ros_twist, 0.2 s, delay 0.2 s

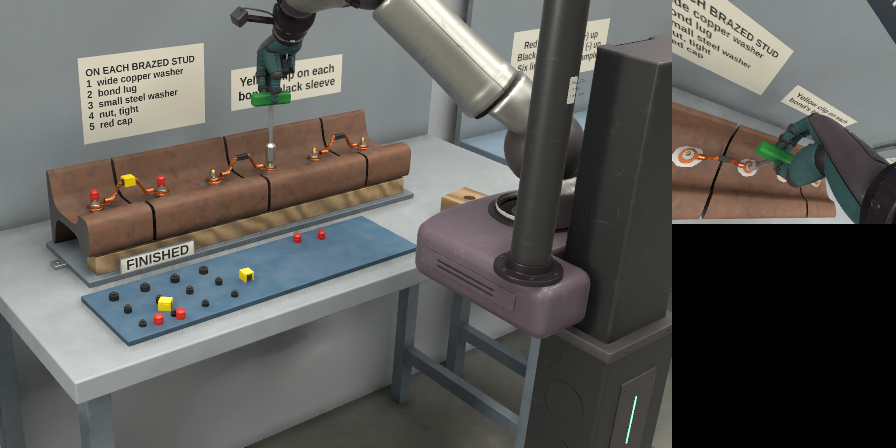R 683 57 1047, -2 0 -100, 96 -28 -2, 14, tips 14 33 124, 24 61 125, 7 63 125, -10 43 56, -22 42 51. Base. Camera -712 1003 1539, 71 -57 -41, -61 -79 4

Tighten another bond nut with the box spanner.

twist: {linear: {x: -0.004, y: 0.002, z: 0.005}, angular: {x: 0.01, y: -0.01, z: 1.98}}
gripper: {position: 0.000}
thumb: {thumb_x: 0.000, thumb_y: -0.005, thumb_z: 0.005}
index: {index_x: 0.000, index_y: 0.000, index_z: 0.000}
middle: {middle_x: 0.002, middle_y: 0.005, middle_z: 0.006}
ring: {ring_x: 0.000, ring_y: 0.000, ring_z: 0.000}
little: {little_x: 0.000, little_y: 0.000, little_z: 0.000}
cmd_vel: {linear: {x: 0.000, y: 0.000}, angular: {z: 0.00}}
